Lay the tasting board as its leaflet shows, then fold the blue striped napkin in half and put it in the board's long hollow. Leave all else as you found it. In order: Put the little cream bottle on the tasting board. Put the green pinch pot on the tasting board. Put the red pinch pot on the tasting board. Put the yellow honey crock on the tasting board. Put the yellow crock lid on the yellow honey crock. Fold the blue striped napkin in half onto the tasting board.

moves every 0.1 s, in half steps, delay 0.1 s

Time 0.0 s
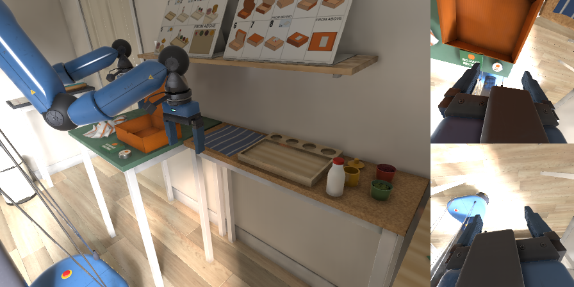C526 R471580416500600500579500438094e395547414 L404579523500600500579500438094e330535497

hold
R494502515503500497500 L488502507503500497500
R484506542508500494500 L470506522508500494500
R472510567515500489500 L450512538514500491500
R465514590520500486500 L433516550518500486500
R461516600520500484500 L421518556521500482500
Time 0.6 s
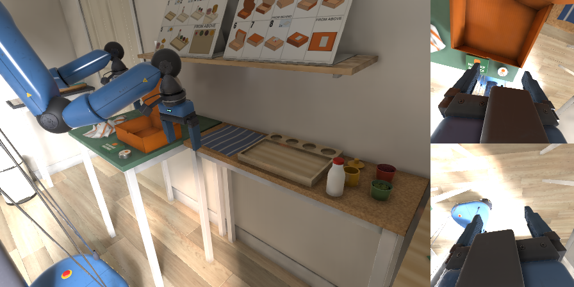C526 R466583430507599510579500438094e386549415 L394582531507599509579500438094e318542495

R460516604521500482500 L421518558522500483500
R462516604523498483500 L423518558522498485500
R464516603522498485500 L423520558522498485500
R464516601522500485500 L425518557522500485500
R462516600524500483500 L426516555522500485500
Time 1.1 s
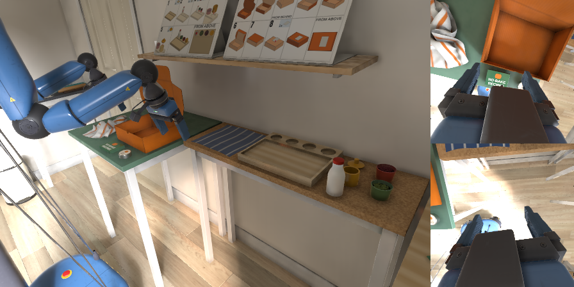C526 R456587458523593529579500438094e370552415 L372587547523593529579500438094e293551488

R465512588520500486500 L436514547520500486500
R474508566515500489500 L451510534515500489500
R487506540510500492500 L473506520
L490504508504500499500
R501502502
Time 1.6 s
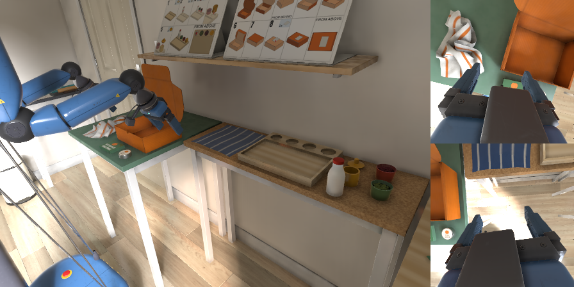C526 R450590474531587539579500438094e363552412 L361590555531587539579500438094e282552482

L502500499
hold
hold
hold
hold
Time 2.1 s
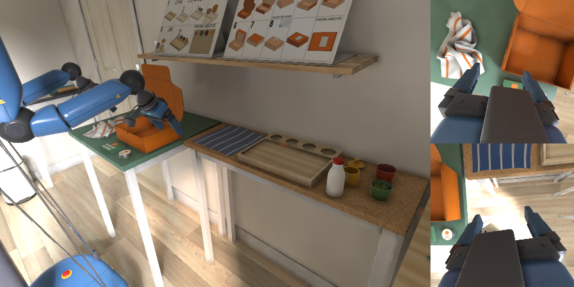C526 R450590474531587539579500438094e363552412 L361590555531586540579500438094e282552482

hold
L500500500
B500498500
B500493499
B501486498
B501479497
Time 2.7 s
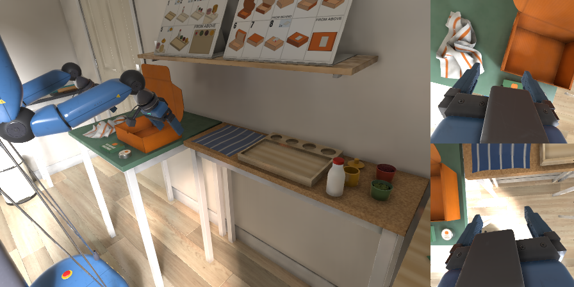C526 R451590473531587539579499438094e365552410 L363590554531586540579500438094e285552480

B501473496
B501466495
B502461495
B502456494
B502452493
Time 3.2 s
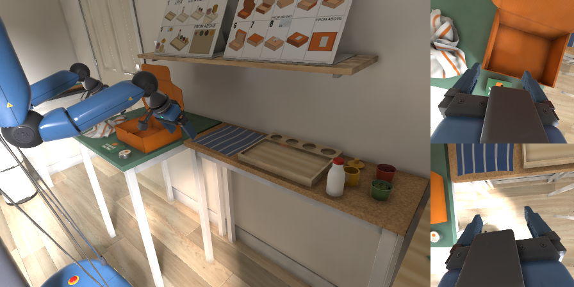C526 R467590459532587539578500437094e381552398 L380590542531586539578500437094e302552469

B502448493
B502446492
B502444492
B502442492
B502441492
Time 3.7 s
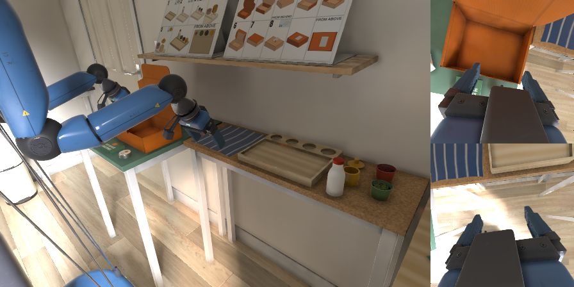C526 R492590437533587538576500435094e405552377 L407590523533587538576500435094e328552451

B502441492
B502443492
B502445492
B502448492
B502451493
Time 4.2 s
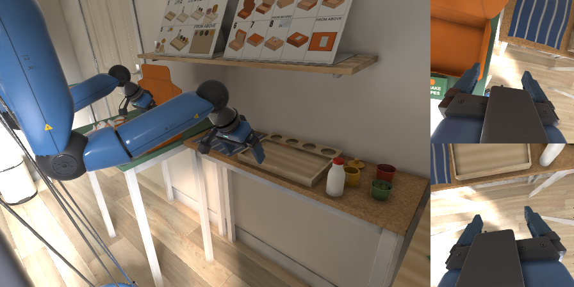C526 R518590412534587537574500432094e428552356 L436590500534587537574501432094e354552432

B502455494
B501461495
B501466495
B501472496
B501478497
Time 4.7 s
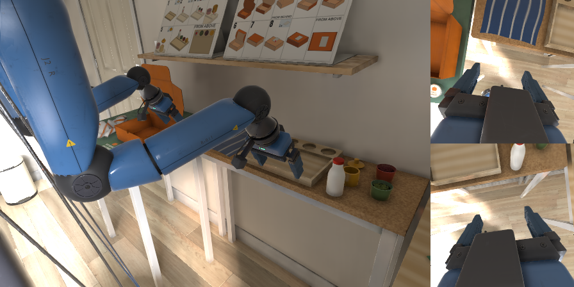C526 R536590394535587536572500431094e444552341 L456590484534586537572501431094e371552418

B501485498
B501492499
B501498500
B505500500
B512500499
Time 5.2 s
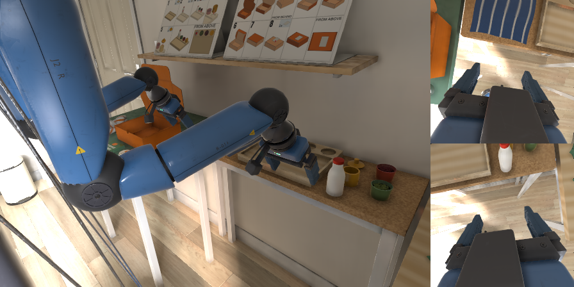C526 R540590390535587536572500430094e447552338 L461590480535586536572501430094e375552416

R502500502 B520500498
B525500498
B529499499
B533499499
B535500498
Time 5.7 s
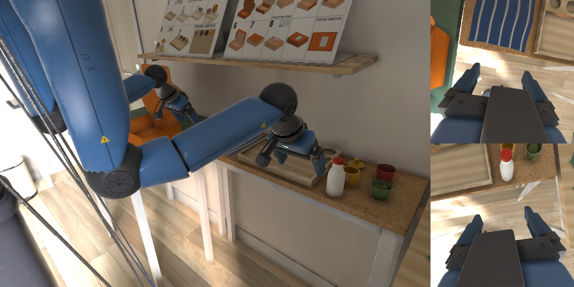C526 R550590398535587536571500430094e458552348 L471590489535586536571500430094e385552427

B535500497
B535500498
B533500498
B530500498
B525500499
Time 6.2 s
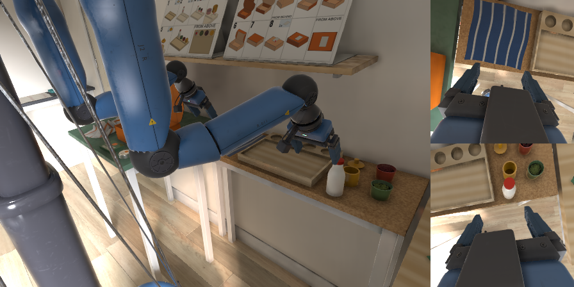C526 R563590411535587535571500429094e471552361 L485590502535587536571500429094e399552440

B520500499
B513499499
B507500500
hold
hold
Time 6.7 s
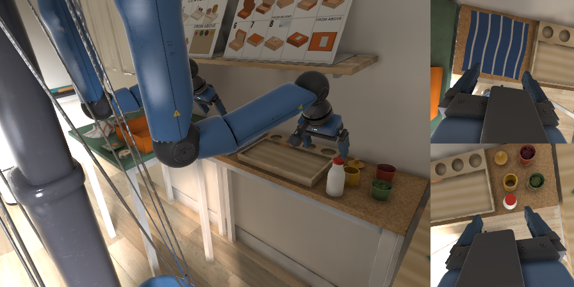C526 R569590416535587535571500429094e475552366 L491590508535587536571501429094e404552445

hold
hold
hold
hold
hold
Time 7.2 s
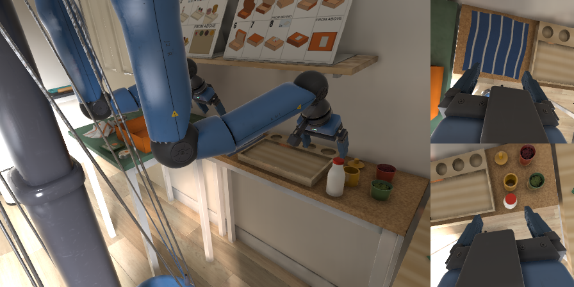C526 R569590416535587535571500429094e475552366 L491590508535587536571500429094e403552445

Re502508500 Le502508500
Re504514500 Le502514502
R500496500e504520502 L500496500e504520502
Re506522503 Le506522503
Re506526503 Le506526503
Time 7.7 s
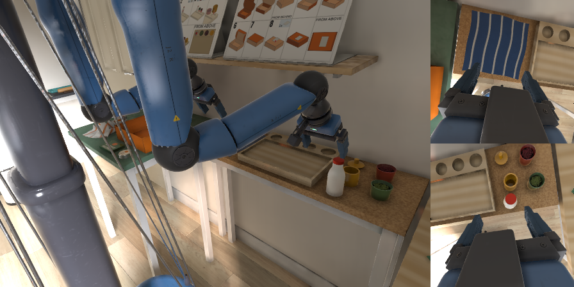C526 R569589416536587535571500429094e476556366 L491589508535586536571500429094e404556445

Re508530503 Le508530505
Re510534503 Le510534505
Re512538505 Le509536507
Re514540505 Le511538507
R500498500e514540505 Le513540507
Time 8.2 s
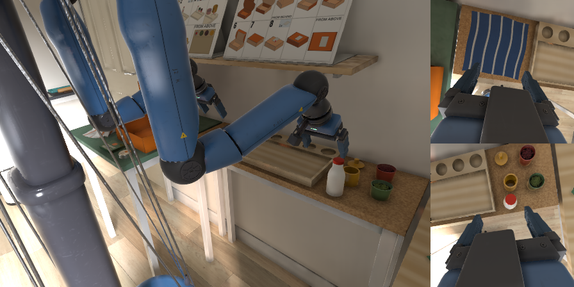C526 R569589416536587535571500429094e478566367 L491589508535586536571500429094e406566447

Re515540506 Le513540509
Re517540508 Le515538510
Re519540508 Le515538510
Re519538508 Le517538510
Re519538508 Le517536512
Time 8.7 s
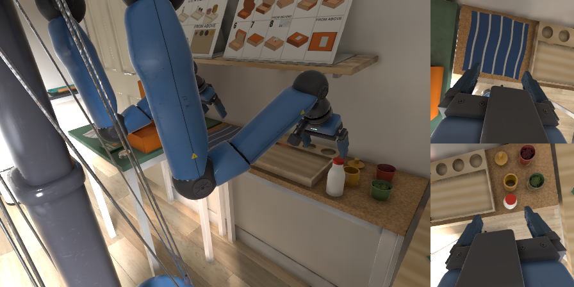C526 R569589416536587535571500429094e483577369 L491589508535586536571500429094e411577449

Re521536508 Le519536512
Re523536508 Le519536512
R500500500e523536508 L500500500e519534512
Re521530508 Le517530512
Re517524508 L500500500e515524510
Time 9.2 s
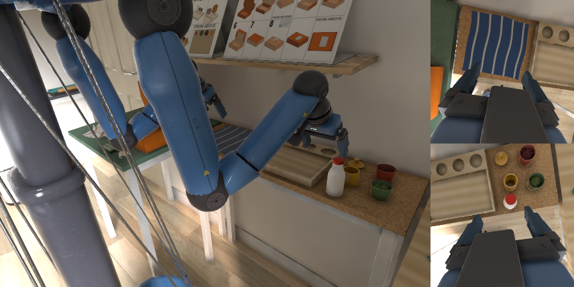C526 R569589416536587535571500429094e489587371 L491590508535586536571500429094e416586452

R500502500e514520505 Le511518507
Re510516505 Le510514505
hold
Re506506503 Le504506502
hold
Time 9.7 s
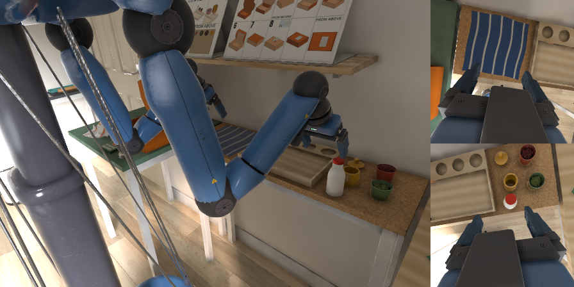C526 R569590416535587535571500429094e492590372 L491589508535586536571500429094e418589454

hold
hold
hold
R501524490504500496494
R502548480509500493485
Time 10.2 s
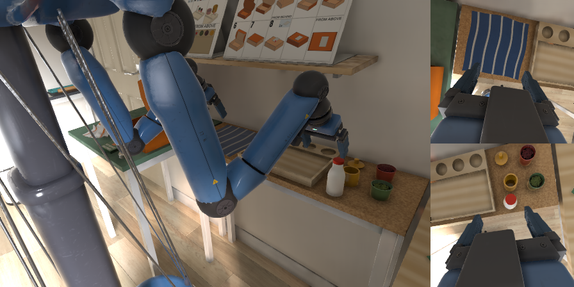C526 R569592415536586536571500429094e489591371 L491590508535587536571500429094e418590454

R503570472511498489500
R503580468514498485480
R501570472513500487500
R500548480509500491500
R501526490
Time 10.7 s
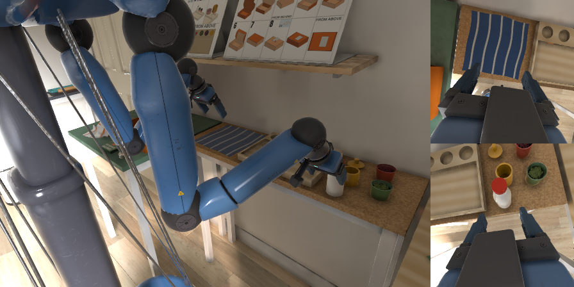C526 R570610408544577546572501430074e471592365 L491589508535586536571500429094e418590454

R502510498500500498500 L500502500
R500502500
hold
hold
hold
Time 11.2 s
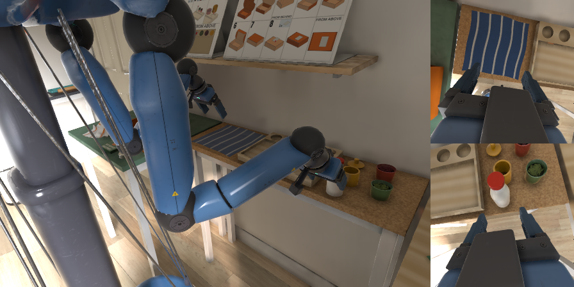C526 R570611408545577546572500430074e470592365 L491590508535586536571500429094e418590454

R513510513
R527520527
R531522529
R529520529
R527520527
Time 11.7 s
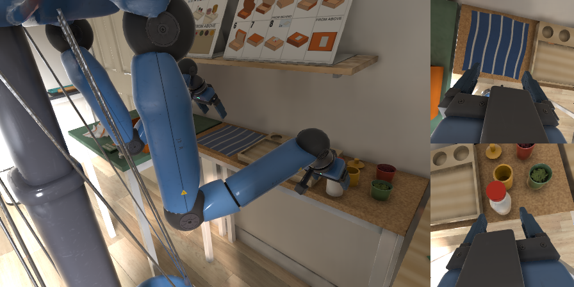C526 R575615413545577546572500430074e474592366 L491590508535587536571500429094e418590454

R525516527
R522516522
R520514520
R511508511
hold
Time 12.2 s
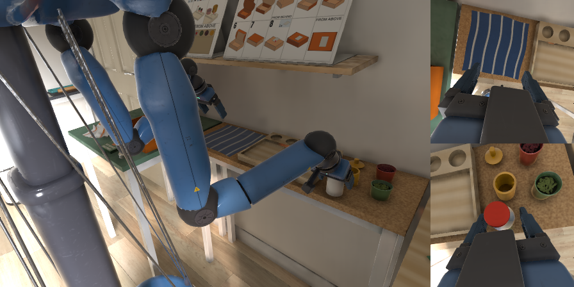C526 R582620420545577546572500430074e482592368 L491590508535587536571500429094e418590454

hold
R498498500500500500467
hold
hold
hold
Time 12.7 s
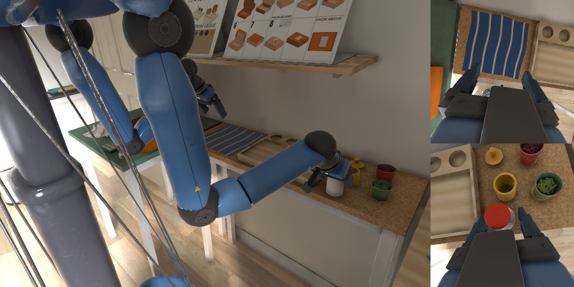C526 R582620420545577546572500430054e482592368 L491590508535586536571500429094e418590454

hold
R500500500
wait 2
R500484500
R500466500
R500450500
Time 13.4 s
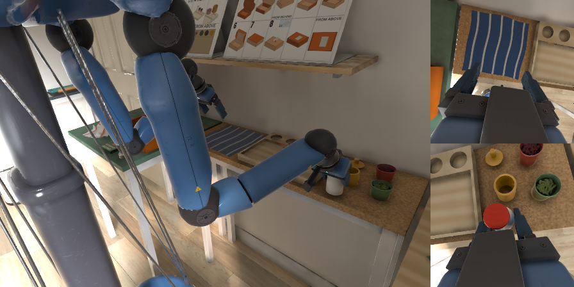C526 R582616420545577546572500430050e483592368 L491590508535587536571500429094e418590454

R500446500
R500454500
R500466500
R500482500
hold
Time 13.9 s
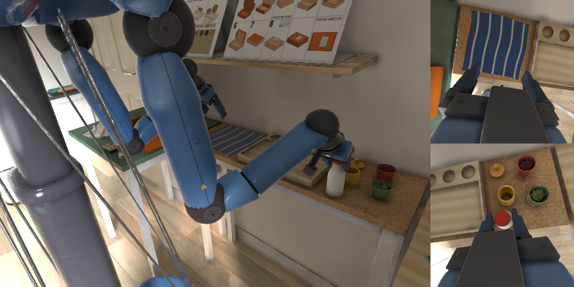C526 R582605420545577546571500430041e486592369 L491590508535587536571500429094e418590454

hold
hold
R500500500500500500533
hold
hold
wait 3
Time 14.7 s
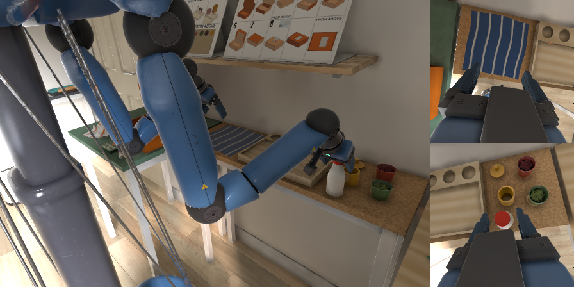C526 R582606420545577546571500430074e486592369 L491590508535587536571500429094e418590454

hold
hold
R500510500
R502530500
R502542502
R502544502
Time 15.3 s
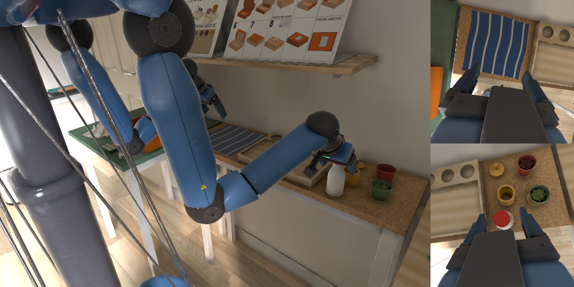C526 R582610420545577546572500430074e484592369 L491590508535587536571500429094e418590454

R500542500
R500536500500500498500
R500526500
hold
hold
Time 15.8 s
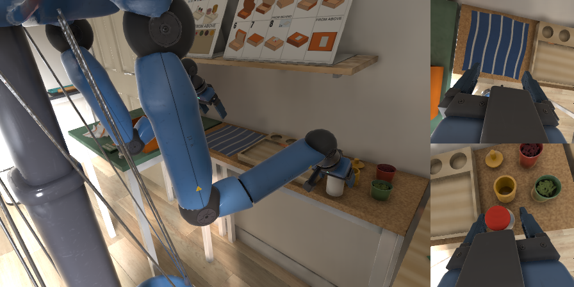C526 R582619420545577546571500430074e482592368 L491590508535587536571500429094e418590454

R498500500500500500467
hold
hold
hold
hold
hold
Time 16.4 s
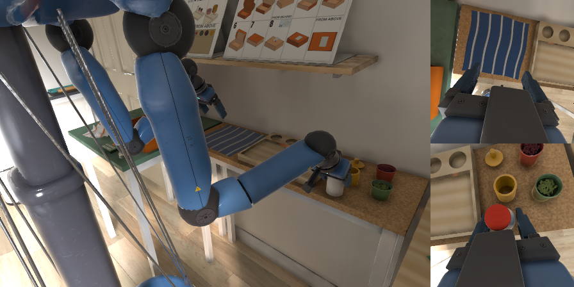C526 R582620420545577546571500430051e482592368 L491590508535587536571500429094e418590454

hold
hold
R500482498
R500464498
R502450500
R500444500
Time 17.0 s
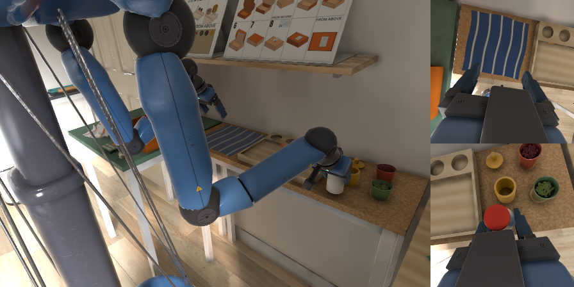C526 R582615420545577546571500430050e483592369 L491590508535587536571500429094e418590454

R500448500
R500464500
R500480500
hold
hold
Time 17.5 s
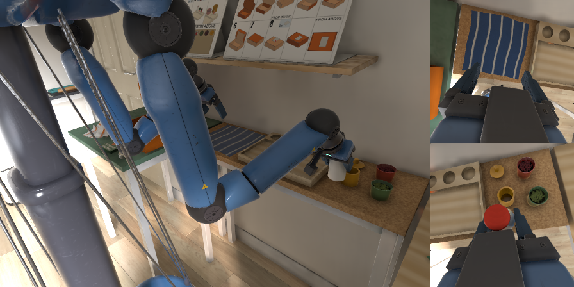C526 R582605420545577546571500430050e486592369 L491590508535587536571500429094e418590454

hold
R491498525
R484500555
R478500580
R470502597
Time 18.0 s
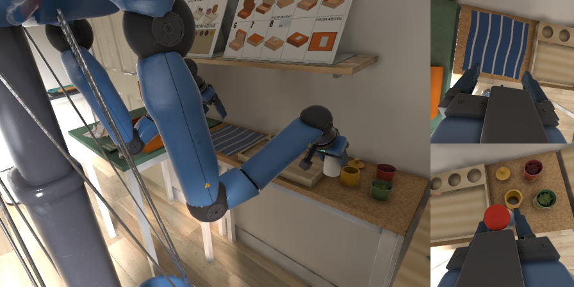C526 R579605431545577545571499430050e487591371 L491590508535586536571501429094e418590454

R467502603
R469500603
R469500603
R469502603
R469502601
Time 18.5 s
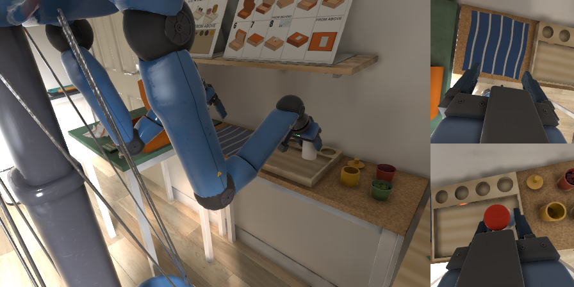C526 R571607460545577545571499430050e491590381 L491590508535587536571501429094e418590454

R469500603
R469500603
R469500603
R469500601
R469500601
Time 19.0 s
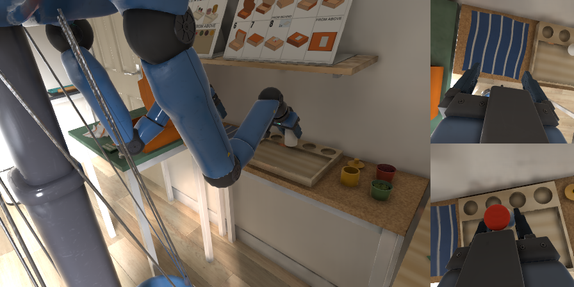C526 R563608489545577545571499430050e495584397 L491590508535587536571501429094e418590454

R469500601
R472500596
R478506572
R487510545
R494508519
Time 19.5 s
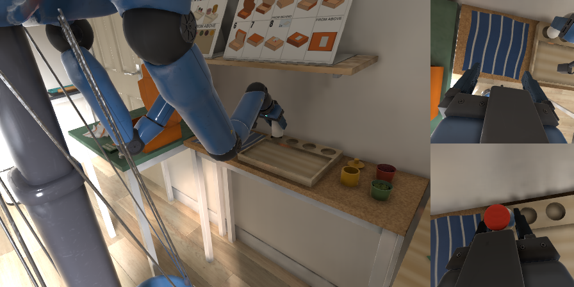C526 R556610512545577545571499430050e497576413 L491590508535587536571500429094e418590454

hold
R500498498
hold
hold
hold
hold
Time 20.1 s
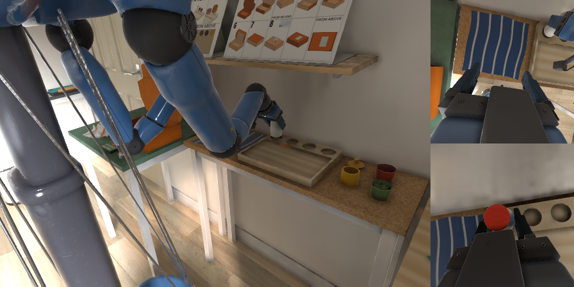C526 R556610513545577546571500430050e497576413 L491590508535587536571500429094e418590454

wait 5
R498498498
R498502500
R498504500
R498506500
R498508498
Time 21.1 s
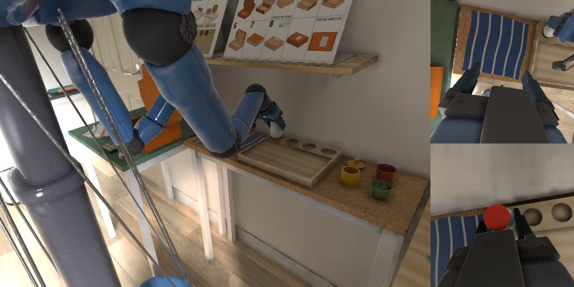C526 R556611513545577546571500430050e497576413 L491590508535587536571500429094e418590454

R500510498
R500510500
R500508500
R498506500
R498508498
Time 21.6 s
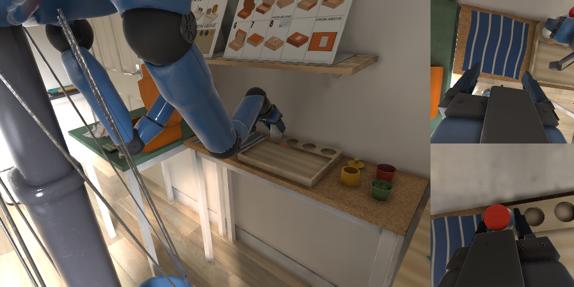C526 R556614513545577546571500430050e497576413 L491590508535587536571500429094e418590454

R498506498
hold
hold
R500500500500500500511
hold
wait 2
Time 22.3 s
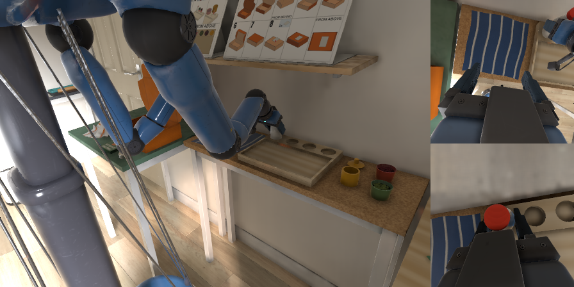C526 R556616512545577546571500430050e497576413 L491590508535586536571500429094e418590454

hold
hold
hold
hold
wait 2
R484486484
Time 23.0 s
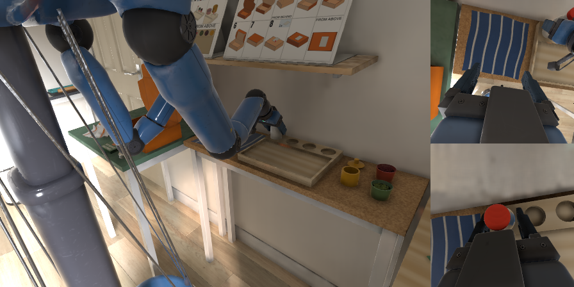C526 R556616512545577546571500430061e497576413 L491590508535587536571500429094e418590454

R466474464
R455468451
R460466442
R492476427500500502500
R525490414498500502503
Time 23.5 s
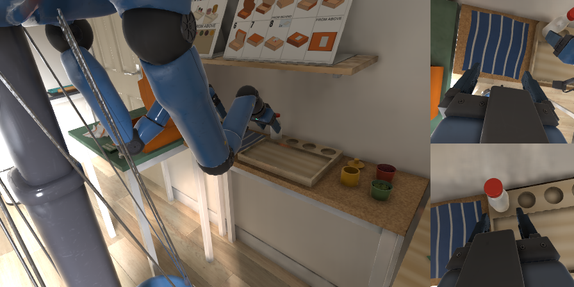C526 R548608498545577546572500430061e491584400 L491590508535586536571500429094e418590454

R548500408498500502500
R558504409498500502505
R560504410
R558504409498502502505
R558504410
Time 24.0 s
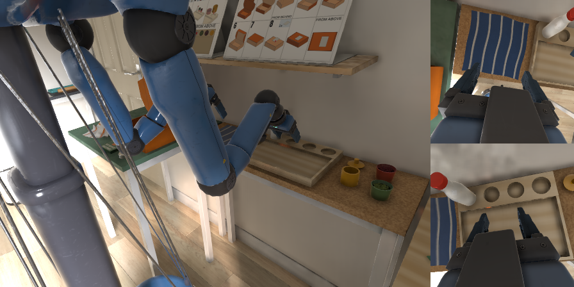C526 R563608473543578545572500430068e491589386 L491590508535587536571500429094e418590454

R558504409498500502500
R560504410498500502500
R560504410498500502503
R558504410
R558504410498502502500
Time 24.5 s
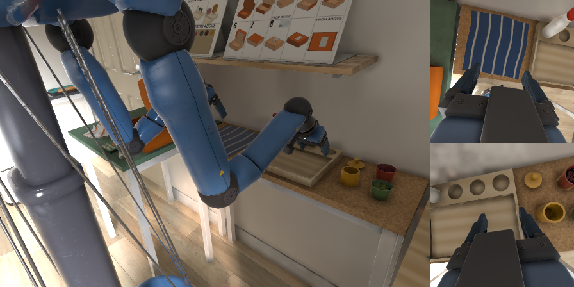C526 R579610447542579544572501431071e493590378 L491590508535587536571500429094e418590454

R558504410496502502500
R558504410496500502504
R558504411
R559502412
R558504410498502502500
